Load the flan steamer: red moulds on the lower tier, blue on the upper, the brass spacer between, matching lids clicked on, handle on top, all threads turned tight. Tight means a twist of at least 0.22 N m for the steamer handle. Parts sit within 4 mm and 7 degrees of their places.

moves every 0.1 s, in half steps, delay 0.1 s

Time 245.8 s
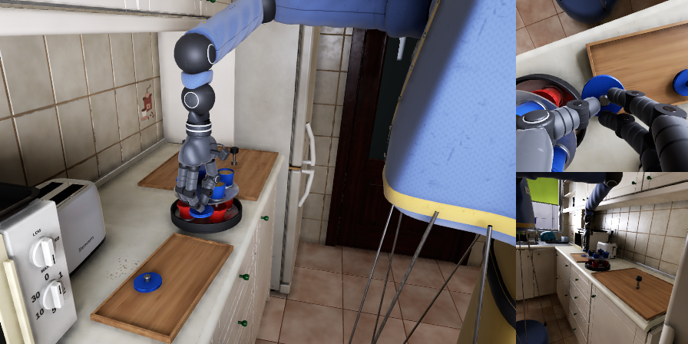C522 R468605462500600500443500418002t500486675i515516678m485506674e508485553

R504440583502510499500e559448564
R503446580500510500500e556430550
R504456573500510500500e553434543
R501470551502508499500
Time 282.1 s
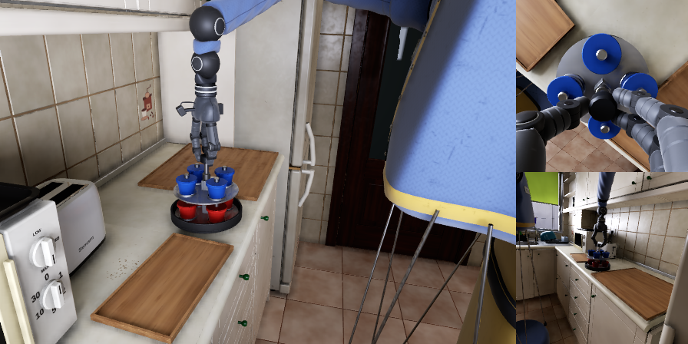C522 R467595497500600500452500588025t500475676i515522678m485522678e531464573

R501498496500548500500t500513496i500489496
R501498496500572500500t500512496m500491497e502516506
R501498496500588500500i500490496
R501498496500598500500
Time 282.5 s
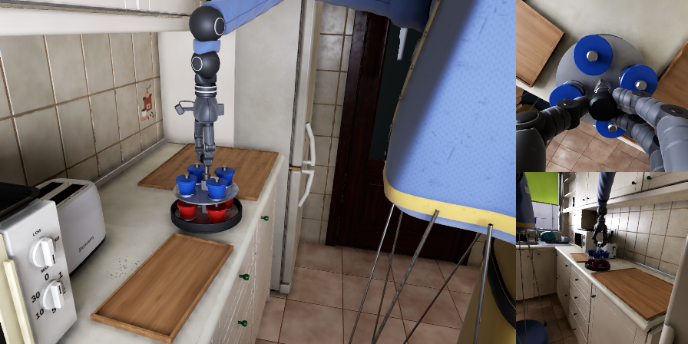C522 R467594497500600500487500599025t500474676i515522678m485522678e531467574

R501498496500600500500e502524506
R501498497500600500500t500511496i500490497
R501498497500600500500m500491497
R501498497500600500500e505524509
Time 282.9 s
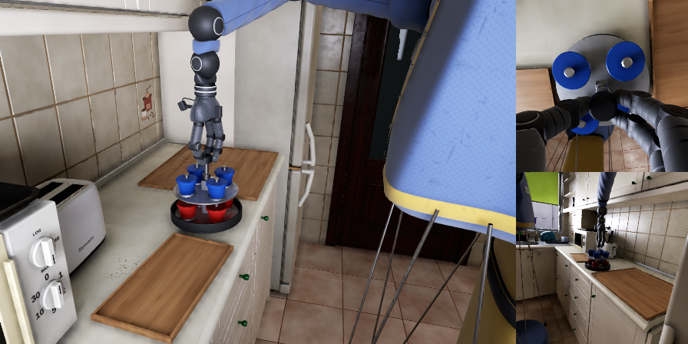C522 R467595497500600500556500583026t500474676i515522678m485522678e532472575

R501498497500600500500
R501498497500598500500
R501498497499598498500e501524504
R501498497499600498500
